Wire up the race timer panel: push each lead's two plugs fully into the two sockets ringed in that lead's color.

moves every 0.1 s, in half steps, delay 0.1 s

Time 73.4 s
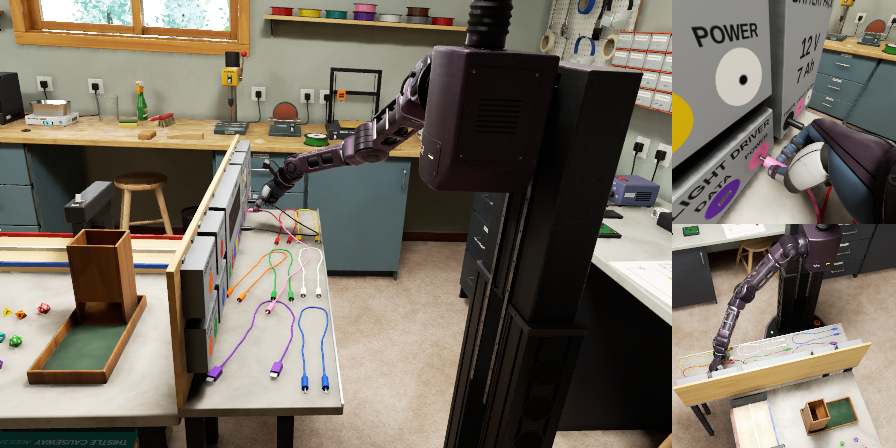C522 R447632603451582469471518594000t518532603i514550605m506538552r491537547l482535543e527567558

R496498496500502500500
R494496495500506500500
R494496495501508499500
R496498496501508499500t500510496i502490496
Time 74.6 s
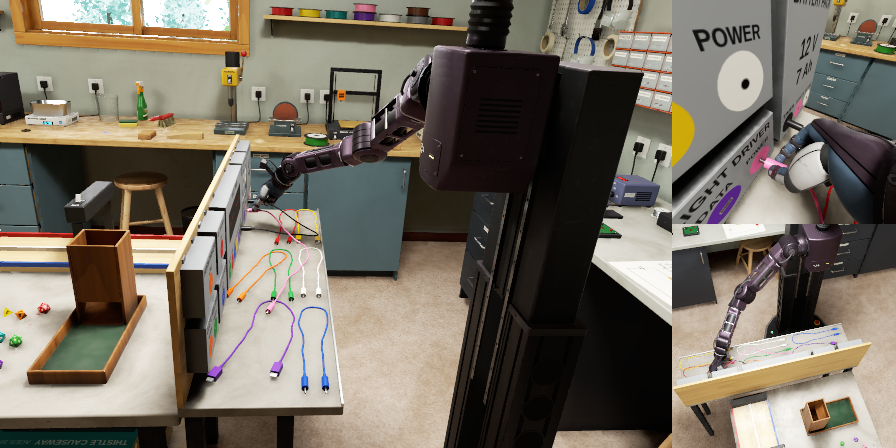C522 R446632603451582472475518595000t517532603i515549605m506538552r491537547l482535543e526567558

R505500497499494501500
R510500498499490501500t503521490i504479490
R510498498t502518492i503482492
R505494497t500510496i502489496
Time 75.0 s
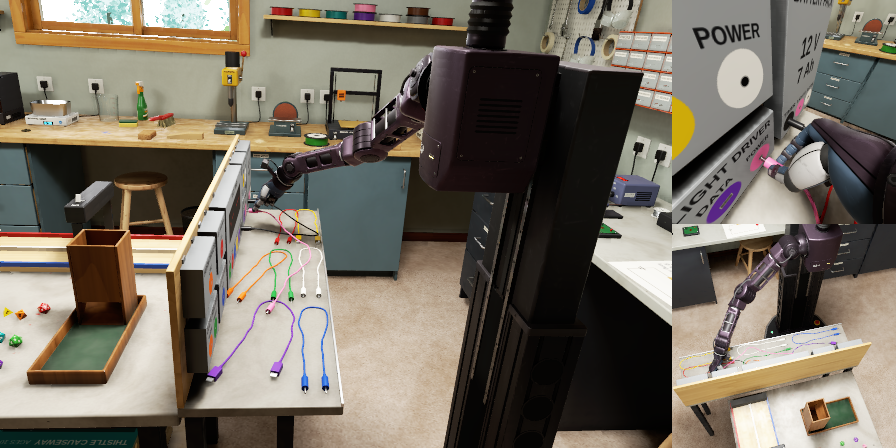C522 R447632603451582469472518594000t518533604i513549605m506538552r491537547l482535543e527567558

R501494496t494502500i500494498
R497496497t493505498i498491496
R496498496500502500500t493497503i499500502m500499510r500497509l501498507
R494498495500504500500t495498502
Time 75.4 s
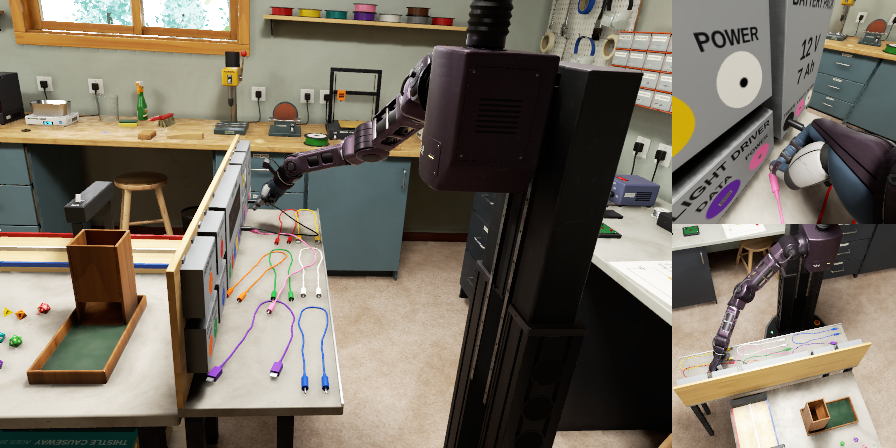C522 R447632603452582469471518594000t518537602i514544604m506538552r491537547l482535543e527566558

R494498495501506499500t495500502i500497501l500499506
R496498496501508499500t498503499i501493498r500500502
R498498496t501513495i503484494m500500498r500500499l500500499
Rt501515493i503483493r500500497l501500498
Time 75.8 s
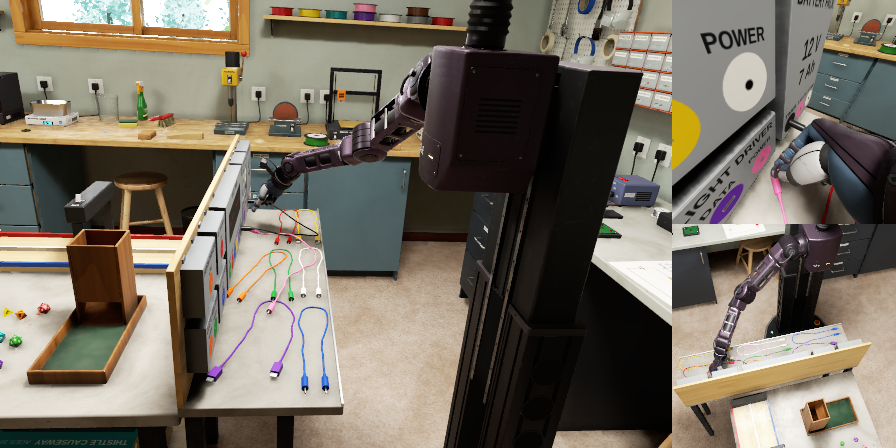C522 R446632603451582471474518595000t513534605i514544606m506536562r492534555l482533550e526567558

Rt500506498i501493498m500500497
Rt500504499i501496499m500500498
R513494498t500500499i500501500m500500499
R527488500t500492500i499509501m500500502r500500502l500500501
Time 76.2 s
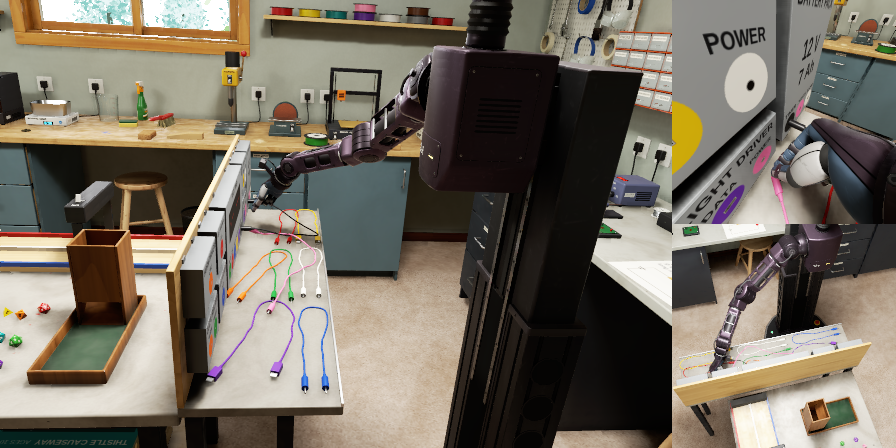C522 R446632602451582472475518595000t513534605i514542605m506537559r492534553l483533548e526567558

R541484502501502501500t500487499i499515500m500500503
R551482500503504503500t500488500m500500503
R558484495506514505500r500500501l500500501
R559484491509520508500i499503500r500500501l500500501
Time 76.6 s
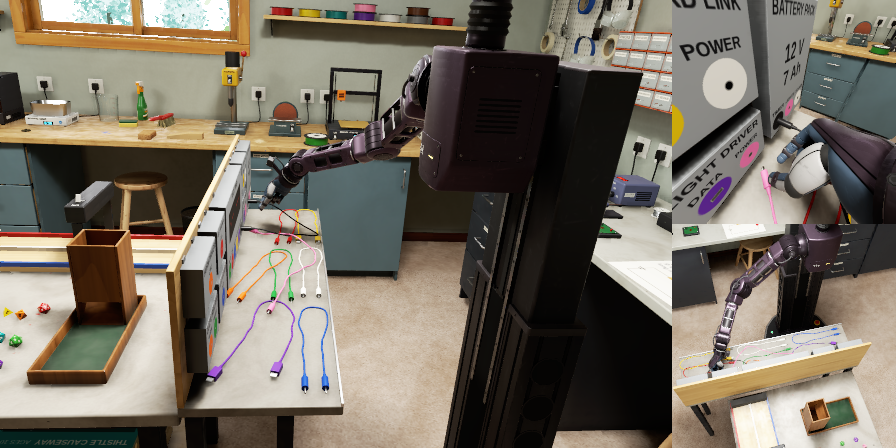C522 R453630603450582473477517596010t513524604i513555606m506536562r492534555l482533549e537565562

R550486491510520509500
R537488495509516508500
R518494497
R504498498501504501500t500501500
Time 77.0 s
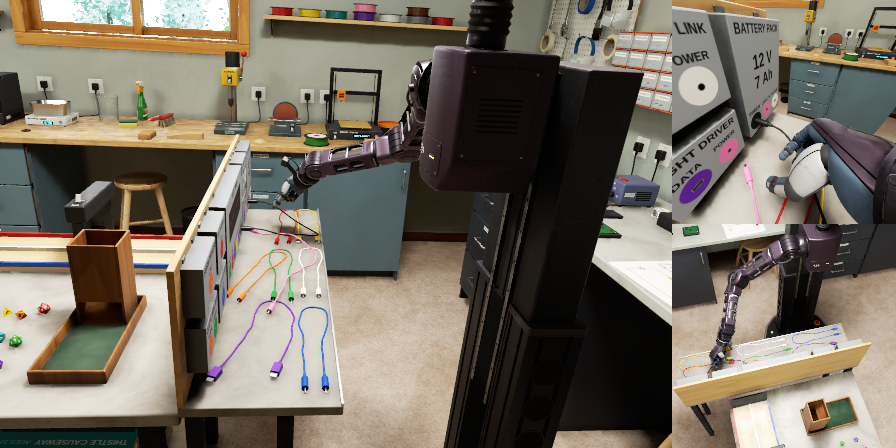C522 R463627602443581485488510599014t513521604i512558606m506536562r492534555l482533550e551568563

hold
hold
hold
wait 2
R499500499
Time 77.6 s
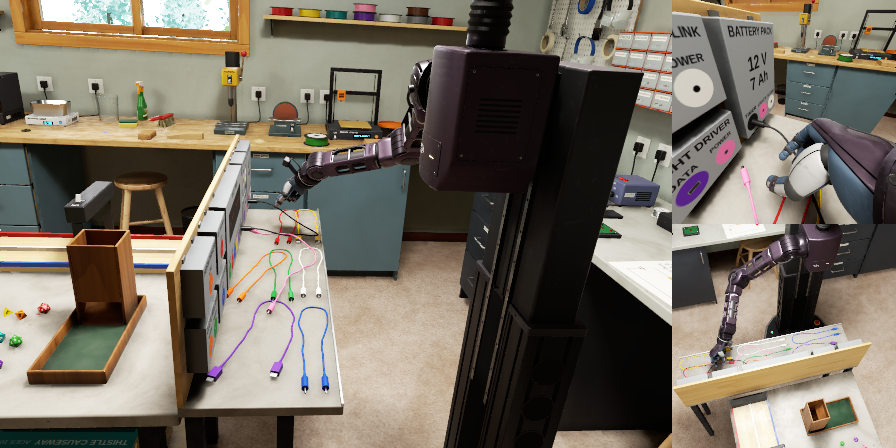C522 R463627603442580487490509599013t513521604i512558606m506536562r492534555l482533550e552568563

hold
hold
hold
B500498500
B500491500
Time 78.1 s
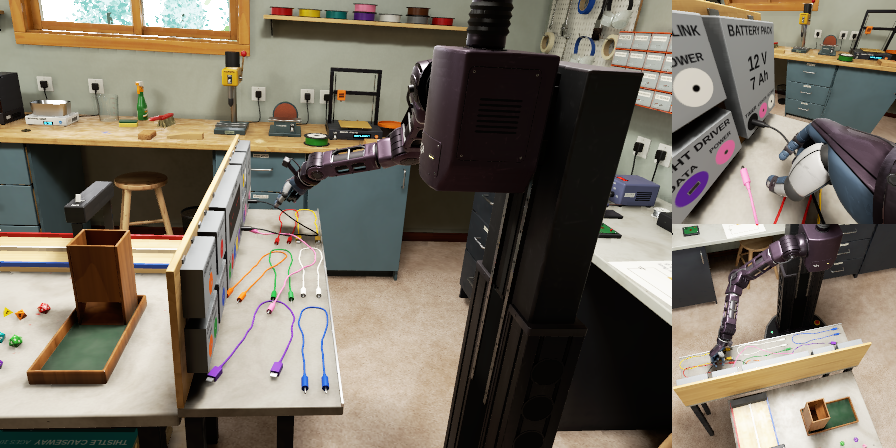C522 R463627603442580487490509599013t513521604i512558606m506536562r492534555l482533550e551568563

B500482500
B500472500
B500463500
B500456499
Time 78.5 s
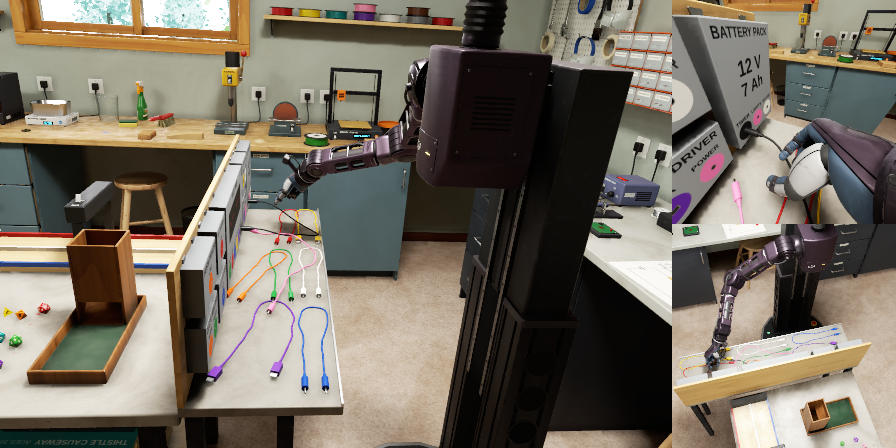C522 R462627611442580487490509599013t513521604i512558606m506536562r492534555l482533550e550568569

B500451499
B499448500
R501498496 B499445500
B500445500
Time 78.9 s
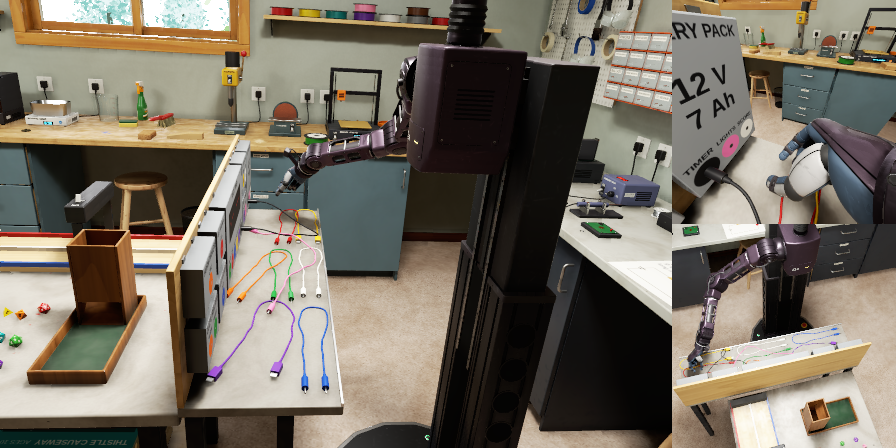C522 R461627633442580487490509599013t513521604i512558606m506536562r492534555l482533550e549568590

B500448499
B500452500
B500457500
B500464500
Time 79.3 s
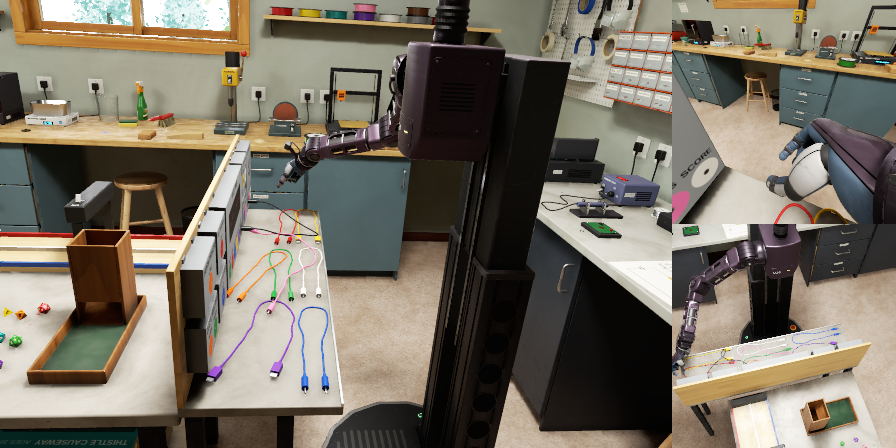C522 R459627655442580487490509599013t513521604i512558606m506536562r492534555l482533550e548568612

B500471499
B500480500
B500491500
hold
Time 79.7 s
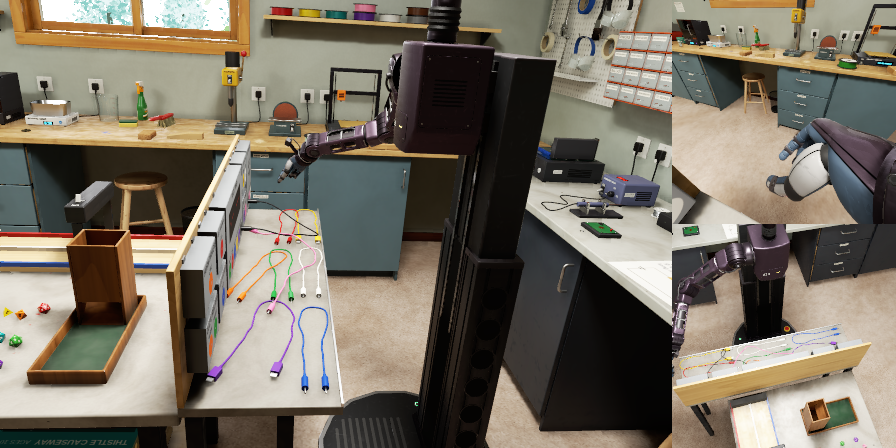C522 R458627667442580487490509599013t513521604i512558606m506536562r492534555l482533550e547568625

hold
hold
hold
hold
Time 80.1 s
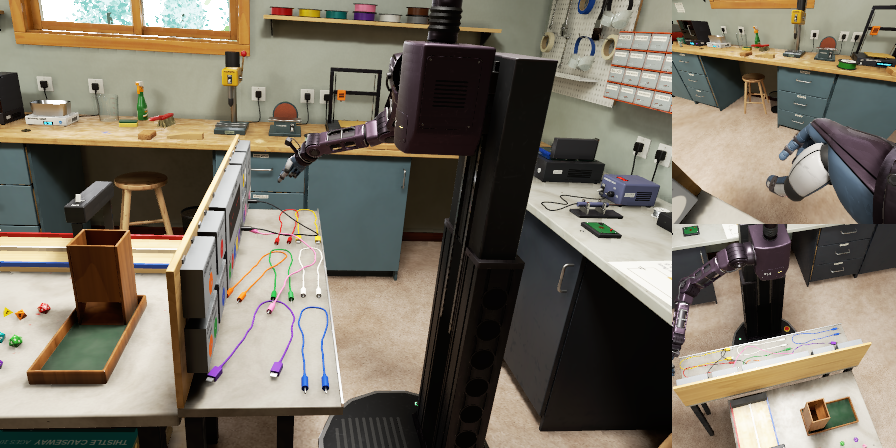C522 R459627666442580487490509599013t513521604i512558606m506536562r492534555l482533550e547568625

hold
hold
hold
hold
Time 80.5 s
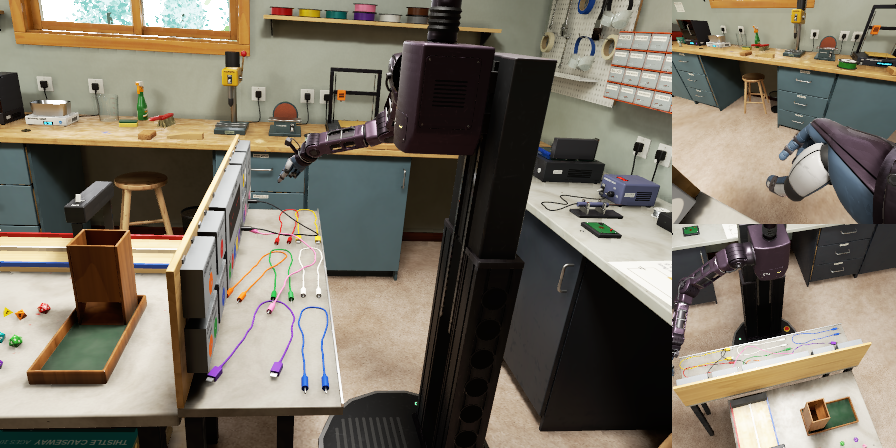C522 R458627666442580487490509599013t513521604i512558606m506536562r492534555l482533550e547568626

hold
R499500486501502501500
R498502466501504501500
R498508439503508503500
R496512414507510504500
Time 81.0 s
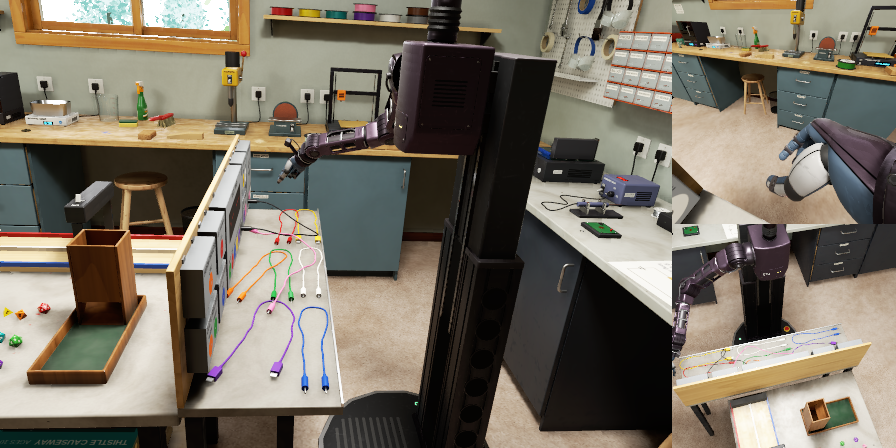C522 R458627663442580488491509599013t513521604i512558606m506536562r492534555l482533550e547570624

R495516394509514505500e515566435
R493516384507514507500
R491518380507516507500
R491518380507516507500e493562411
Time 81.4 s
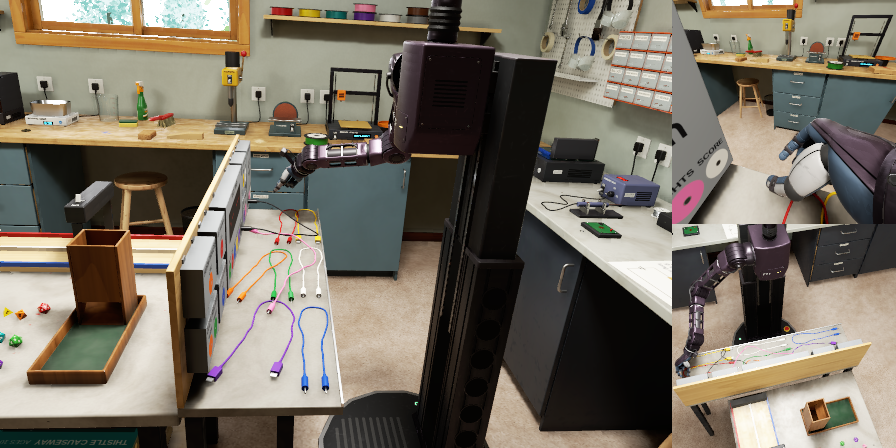C522 R457630645438579497500504600013t513521604i512558606m506536562r492534555l482533550e551582612

R491516380509516505500e490552411
R491516380509514505500e487546409
R491518380509514508500e483540405
R492522383509516508500i500499500e480532405
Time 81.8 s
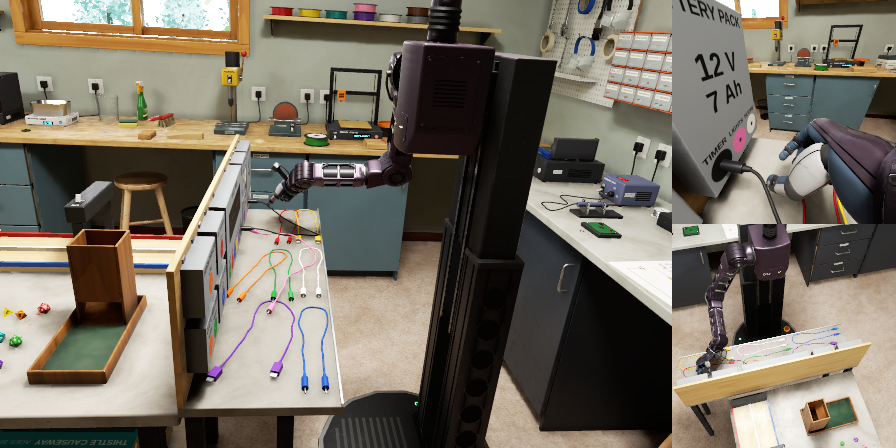C522 R456633622436576508511498599012t513523604i512558606m506536562r492534555l482533550e549594594

R484528400510516506500
R478538422509516505500t499497501
R479536455506512505500
R485528481504508504500
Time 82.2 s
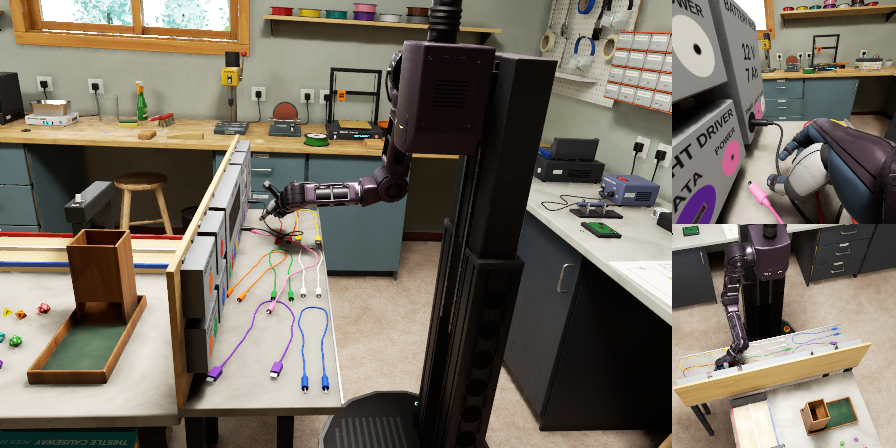C522 R453638603434573519521493598012t513523604i512557606m506536562r492534555l482533550e543599576

R491516495t500501500
R497508497500502500500i500499499
hold
hold
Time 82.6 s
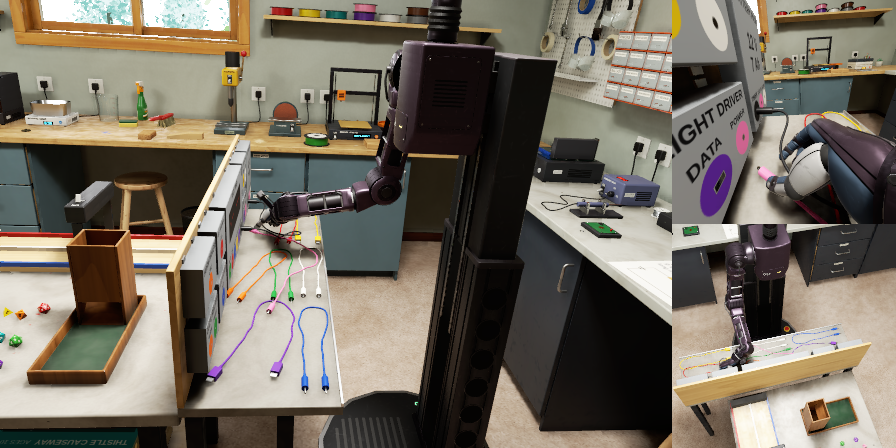C522 R450643600433570524526491596013t512521605i513557606m506536562r492534555l482533550e539599572

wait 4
R500500500
hold
hold
hold
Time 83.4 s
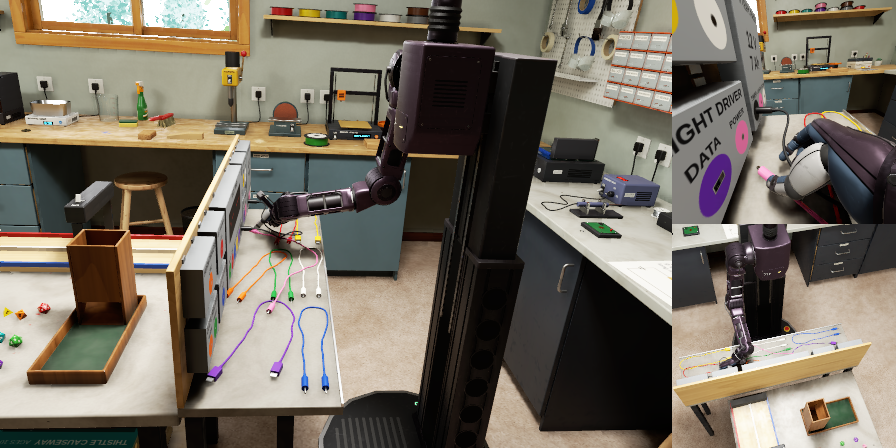C522 R450643600433571524526492596013t513522605i513557605m506536562r492534555l482533550e539599572

R501492499
R501482499
R501470496
R501462493
R501466493
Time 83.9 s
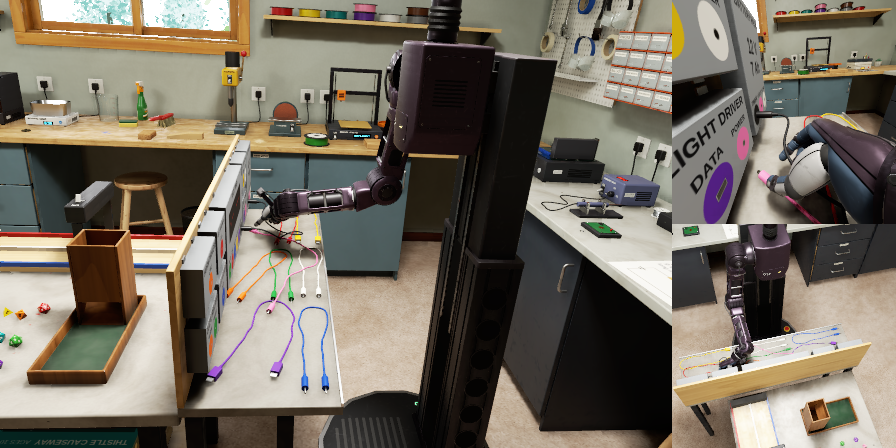C522 R450640600433571524526492596013t513522605i513557605m506536562r492534555l482533550e539599572

R501478496
R500488497
Ri500500501
hold
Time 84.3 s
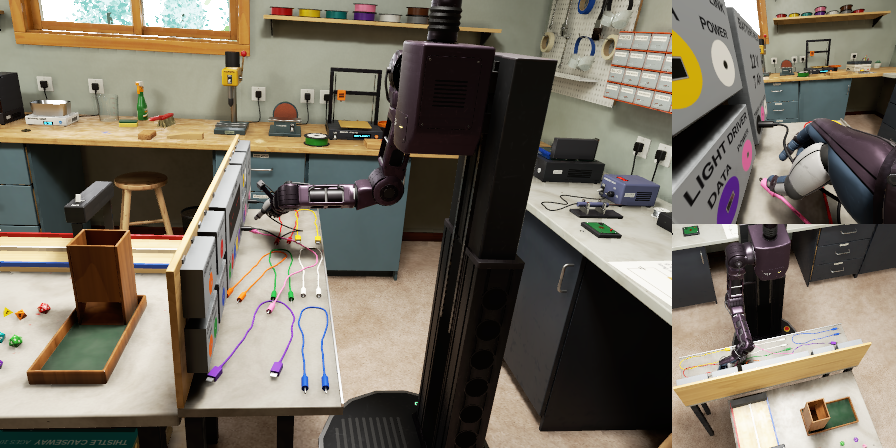C522 R451635599433571524526492596013t513522605i513557605m506536562r492534555l482533550e540599572

hold
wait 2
R506492500500500494500
R511484499498498487500
R520472502496496478500i500499499
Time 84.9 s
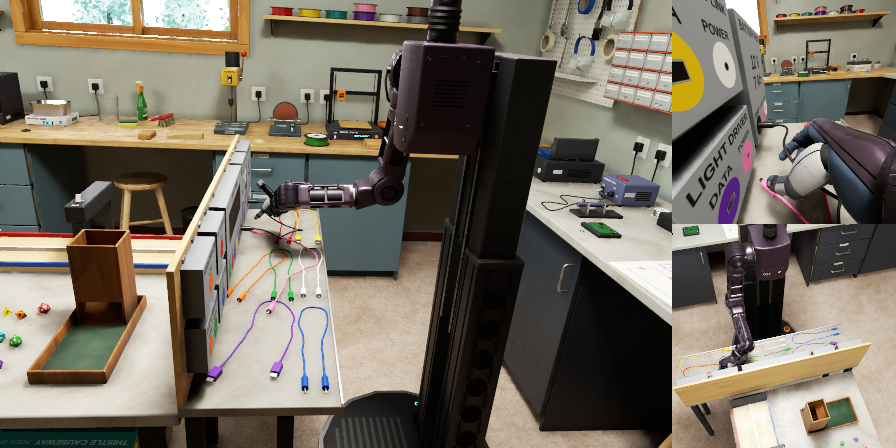C522 R451634599434571524526492596013t513522605i512558606m506536562r492534555l482533550e540599572

R527462503495494469500e510504482
R531456504494492465500e505506440
R531458504494492465500e495504410
R526466501495494472500e487498419
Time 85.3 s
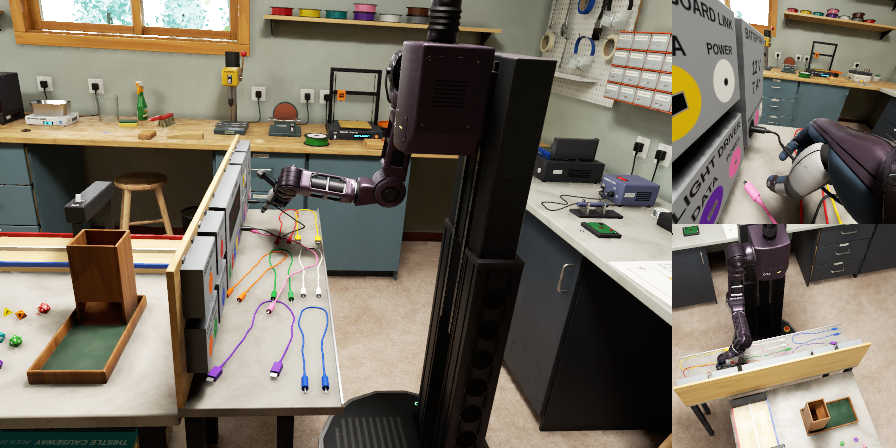C522 R456628600448583519520491597013t513522605i512557605m506536562r492534555l482533550e542600568

R517480502497496482500e485496444
R510490501499498489500e490496469
Re495498485
hold
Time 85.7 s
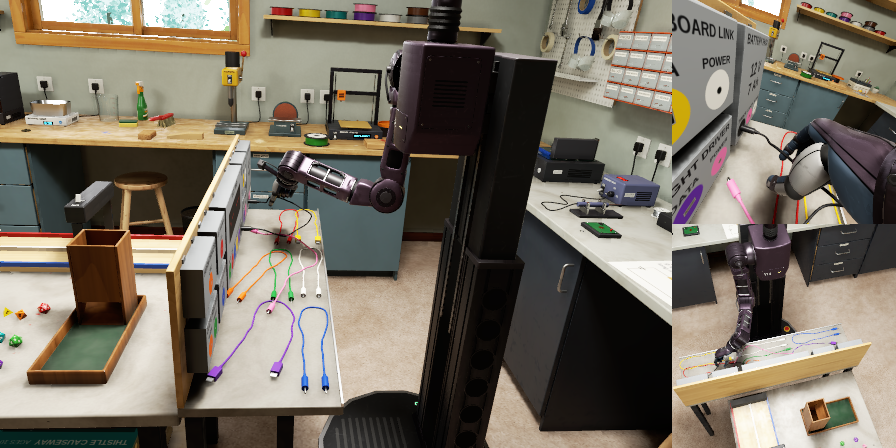C522 R461624600461591514516491598013t513522605i512557605m506536562r492534555l482533550e540599556

R500498497i500499500
hold
hold
hold
R496502499502502504500i501499500
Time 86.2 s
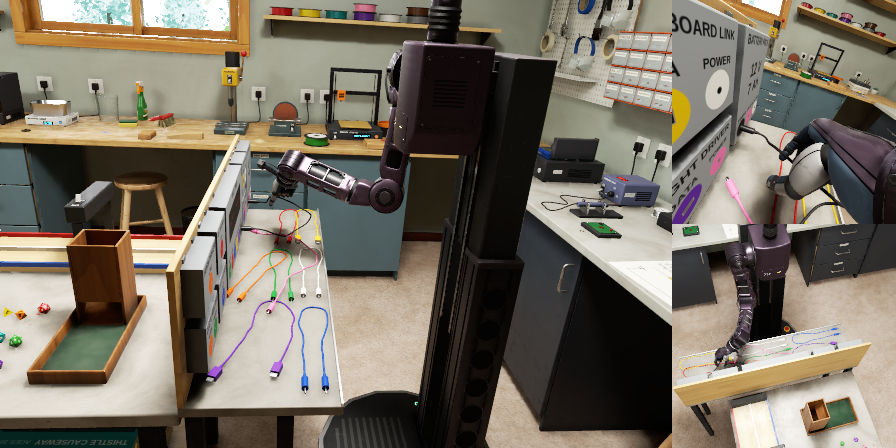C522 R461623600461591515516491598013t513522605i513557605m506536562r492534555l482533550e540599555

R490506496502504510500e502502510
R481512494504508520500e503502518
R473518495506510527500i499500500e501502523
R467524495507514531500e496500523
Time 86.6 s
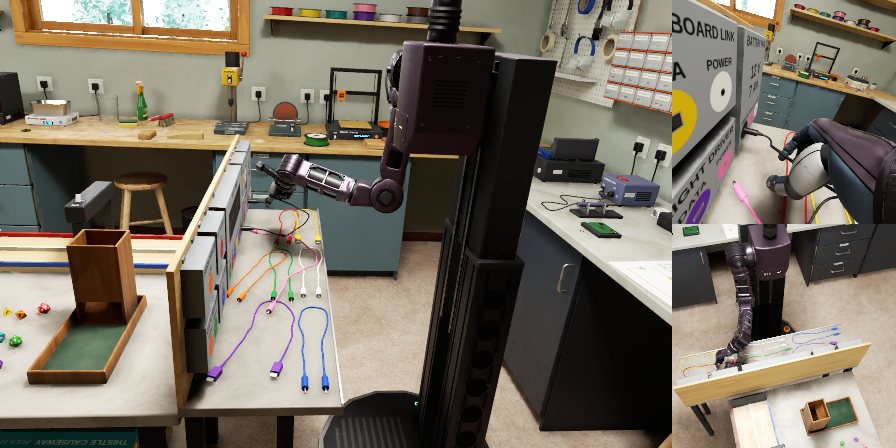C522 R458625600454587518520491597012t513522605i513556605m506536562r492534555l482533550e540600557

R466530494507514531500e490500523
R473540495506510527500e489500525
R483548495504506517500e490500518
R491554498502504510500
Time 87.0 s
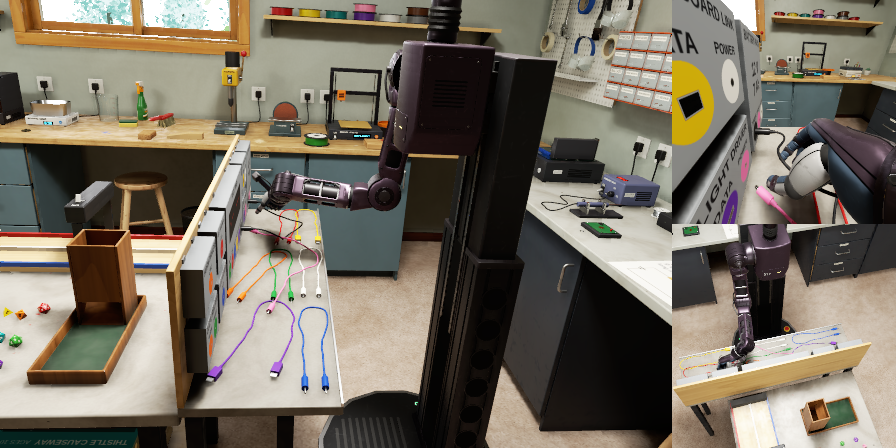C522 R451632599440576526530491595012t513522605i512557605m506536562r492534555l482533550e538600561

R497552497
R501542499
R501530499
R501516499
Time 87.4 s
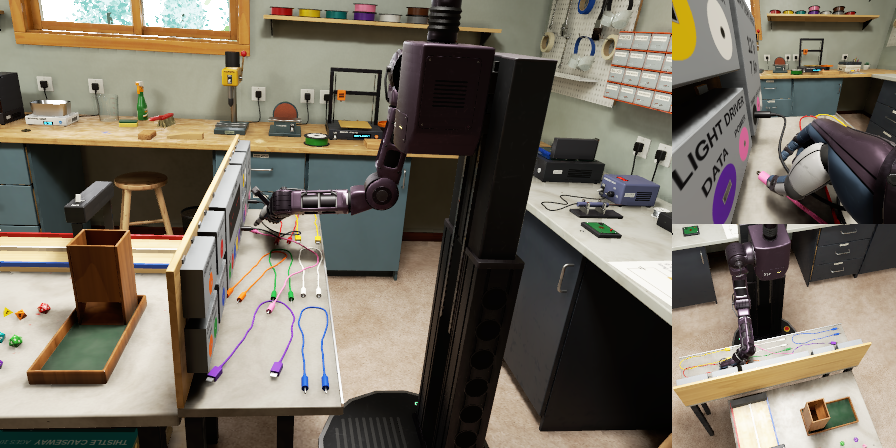C522 R450641599438574528531491595013t513522605i512557605m506536562r492534555l482533550e537599562

R501506499
R501502499
hold
hold
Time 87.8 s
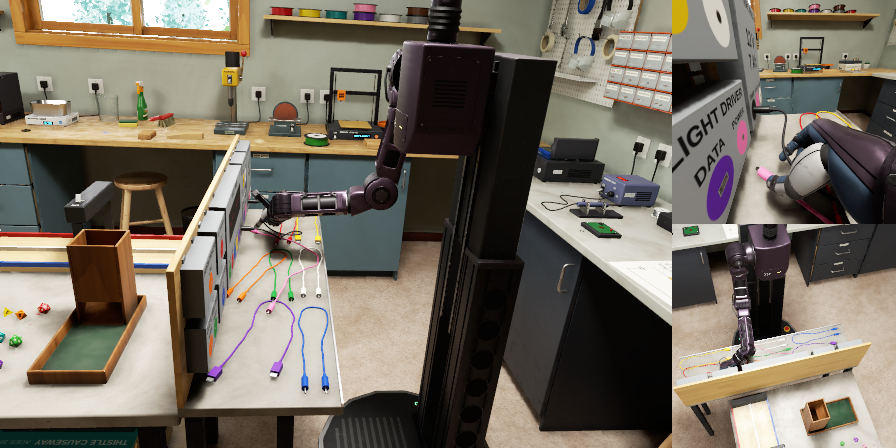C522 R450643599438574527531491595013t513522605i512557605m506536562r492534555l482533550e536599562

hold
R507496507t500489500i500511500
R518494519499500499500
R535490536
R545486545500500497500
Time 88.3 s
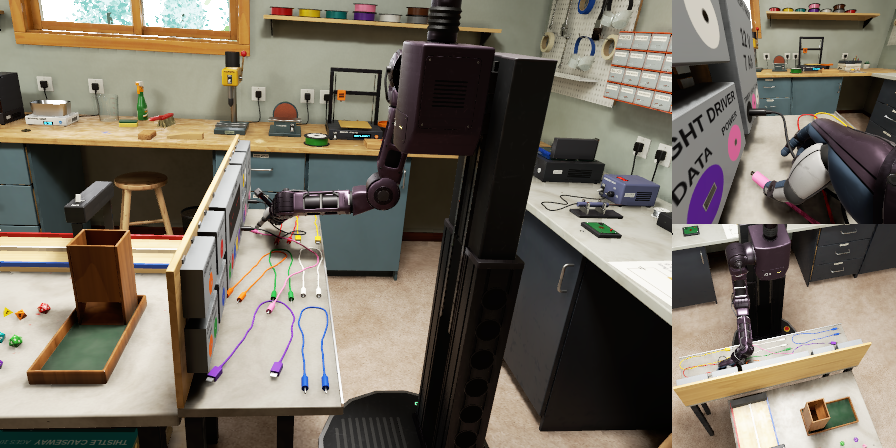C522 R453642602439574527531492595026t513513605i512566605m506536562r492534555l482533550e538600563

R551484554500500497500
R551482554498500496500
R545476548
R536464538500500497500e536496529
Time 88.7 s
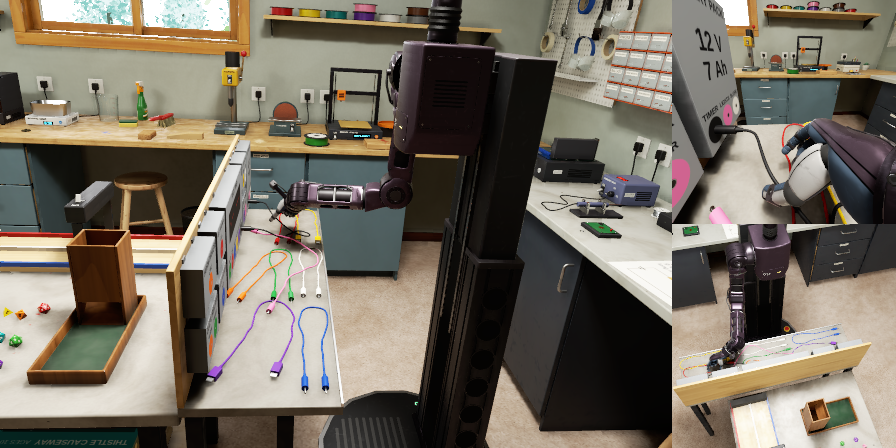C522 R463639613440576526531492595029t512511605i512568605m506536562r492534555l482533550e547600568

R521450519e524496521
R509440505e511498512
R501448496e502500504
R498462496
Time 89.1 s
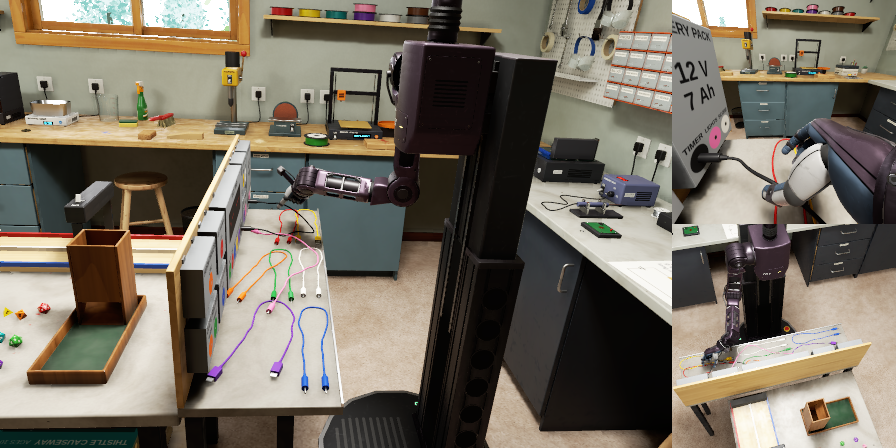C522 R467629616441576526531492595029t512511605i512568605m506536562r492534555l482533550e553599572

R497478497
R500490500
hold
hold
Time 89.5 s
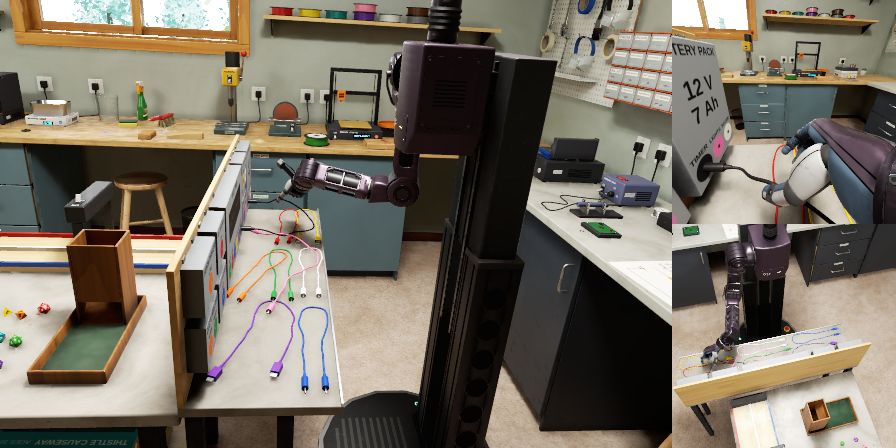C522 R467625616441576526531492595029t512511605i512568605m506536562r492534555l482533550e552600573

hold
hold
hold
R498500496
hold
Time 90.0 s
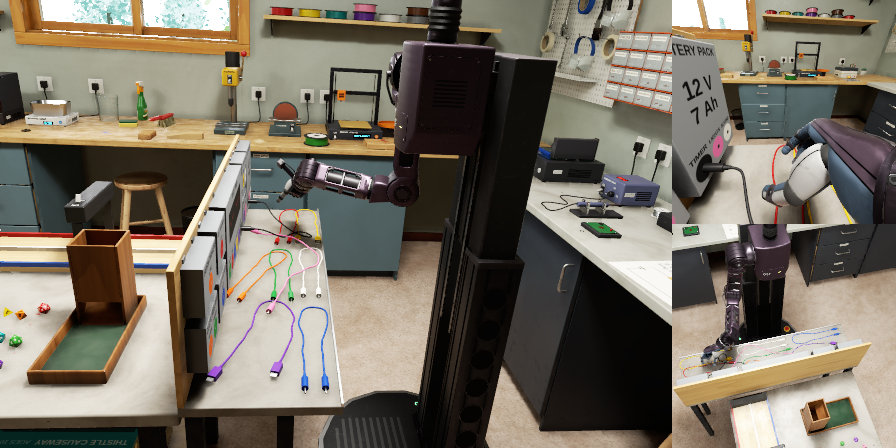C522 R467625616441576526531492595029t512511605i512568605m506536562r492534555l482533550e552599573

hold
hold
R491500489t500511500i500489500
R482502478t501507499i501494499
R466506459501498501500t500504500i500496500
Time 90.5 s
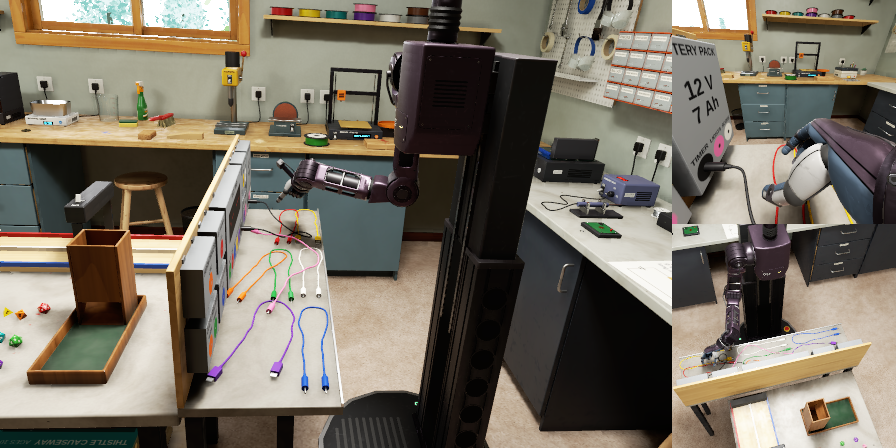C522 R466625616441576526531492595026t513513605i512566605m506536562r492534555l482533550e552600572

R454508446502496504500t500504500i500496500
R445510438502496504500i500497500
R447514439502496504500t500504500i500496500
R459528453t500508498i501492498r500500499
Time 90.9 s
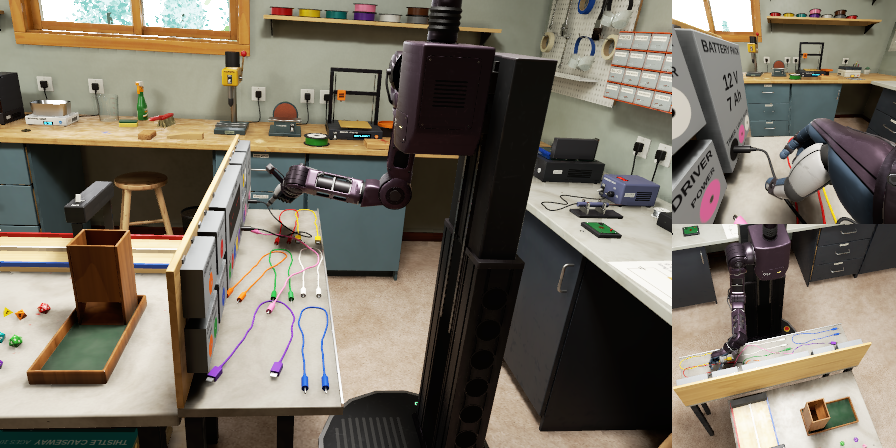C522 R458627606439575526529491595016t513520605i513559605m506536562r492534555l482533550e545600567

R474544469t500501500i500498500r500501500e475498492
R488556484t501508498i501493499m500500499r500500499
R497558495t500497501i500503501m499500500r500500501
R501546499
